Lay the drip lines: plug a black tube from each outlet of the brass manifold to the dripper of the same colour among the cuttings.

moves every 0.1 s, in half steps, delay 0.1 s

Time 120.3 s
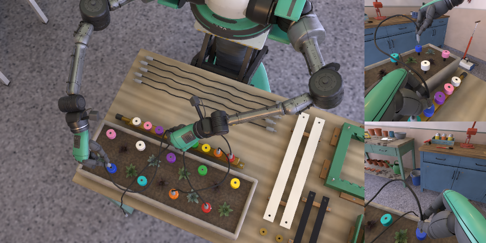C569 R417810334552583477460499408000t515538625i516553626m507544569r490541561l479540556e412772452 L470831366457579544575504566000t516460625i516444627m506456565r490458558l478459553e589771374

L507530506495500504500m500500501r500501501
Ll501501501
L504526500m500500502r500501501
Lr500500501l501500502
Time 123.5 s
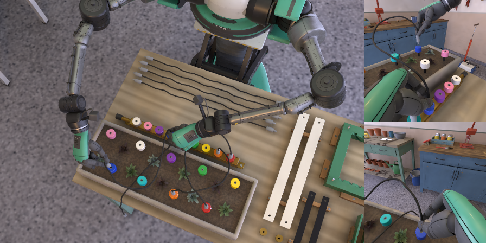C569 R417810334551583477460499408000t515538625i516553626m507544569r490541561l479540556e412772452 L471833366455579541575508566000t517460625i516444627m506456568r490459561l479460555e590772374

Lt499506499i500497499m500501505l500501503
Lt498507500i499494499m500501505r500500502
Lt499507500i499494498m500500504r500500502l500501502
Lt499504500i499495498m500500503r500500502
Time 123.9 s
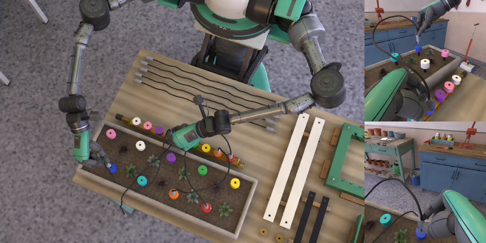C569 R417810334551583477460499408000t515538625i516553626m507544569r490541561l479540556e412772452 L471833366455579541575508566002t515466624i516441626m506457573r490459563l478461558e590772374

Lt500501500i500498500
Li500500501r500501501
L505494496r500501501e503494501
L511482491i500501500
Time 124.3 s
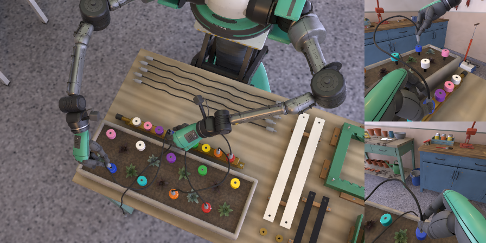C569 R417810334551583477460499408000t515538625i516553626m507544569r490541561l479540556e412772452 L471833366455579542575508566006t515468624i515438626m506456575r490459565l478461559e591772374

L522462481
L535440469t500499500i500501500m500500499
L542424462t500495500i500505500
L548418459t500495500
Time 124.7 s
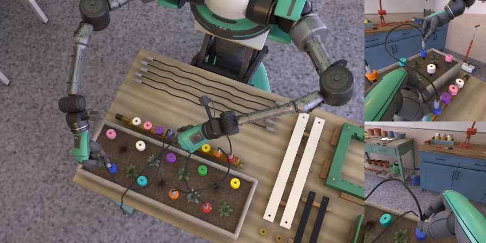C569 R417810334551583477460499408000t515538625i516553626m507544569r490541561l479540556e412772452 L477823361455579541574508566005t515467625i516439626m506457575r490460566l478461559e596771376

L549416457500498500500t500495500i501506500e540488517
L547416457498496501500t500495500i501506500e534478518
L535416460498492501500t500495500i501506500
L517420460496488502500t500495500i501506499
